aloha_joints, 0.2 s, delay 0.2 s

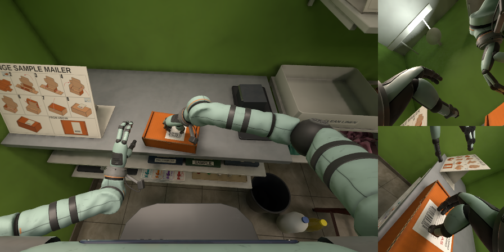R joints 54 24 -69 90 63 -57 16, 440 55 968, 17 -4 -98, 30 95 1, 36, tips 13 15 105, 18 64 106, 3 64 105. L joints 6 51 -63 114 60 81 -78, 375 194 1044, 95 -14 -27, -27 1 -96, 70, tips 13 2 105, 18 -80 105, 4 -81 106. Torso joints 404. Base. Head 0 54. Camera 70 1 1526, 57 0 -82, 0 -100 0
[0.103, 0.897, -1.098, 1.994, 1.049, 1.416, -1.365, 0.87, 0.013, 0.002, 0.105, 0.018, -0.080, 0.105, 0.004, -0.081, 0.106, 0.951, 0.426, -1.199, 1.570, 1.103, -0.992, 0.272, 0.45, 0.013, 0.015, 0.105, 0.018, 0.064, 0.106, 0.003, 0.064, 0.105, 0.404, 0.000, 0.000, 0.000, 0.000, 0.949]

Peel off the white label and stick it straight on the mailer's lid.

[0.103, 0.897, -1.098, 1.995, 1.049, 1.416, -1.365, 0.87, 0.013, 0.002, 0.105, 0.018, -0.081, 0.105, 0.004, -0.081, 0.106, 0.914, 0.421, -1.213, 1.622, 1.037, -1.016, 0.336, 0.45, 0.013, 0.015, 0.105, 0.018, 0.063, 0.106, 0.004, 0.064, 0.105, 0.404, 0.000, 0.000, 0.000, 0.000, 0.949]
